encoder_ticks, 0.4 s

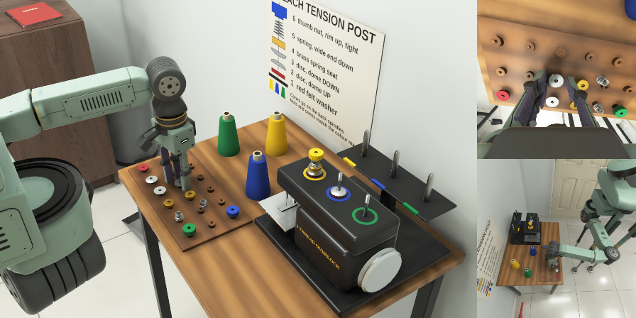R joints -103 89 86 115 89 93 160, 539 316 27, 0 -1 -100, 14 -99 1, 35. Torso joints 580. Base. Camera 220 -506 715, 40 70 -59, 85 -52 -3
876,3066,3029,3359,3056,3109,3865,35,580,0,0,2048

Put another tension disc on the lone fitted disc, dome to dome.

876,3066,3029,3359,3056,3109,3865,19,580,0,0,2048
